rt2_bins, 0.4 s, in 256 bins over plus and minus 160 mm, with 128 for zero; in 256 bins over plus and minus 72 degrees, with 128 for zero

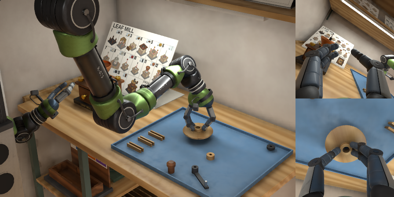R 595 -237 55, -1 3 -100, -50 86 3, 23, tips 0 -18 145, 12 20 146, -12 22 146. L 335 181 177, 92 12 36, -6 -89 45, 30, tips 0 24 145, 12 -23 146, -12 -23 146. Base. Camera -564 -1135 880, 64 64 -44, 70 -72 -3

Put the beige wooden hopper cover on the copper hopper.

0 128 134 130 128 128 130 240 128 128 128 128 128 128 128 128 128 128 128 128 128 128 128 195 128 128 128 128 128 128 128 128 128 128 128 128
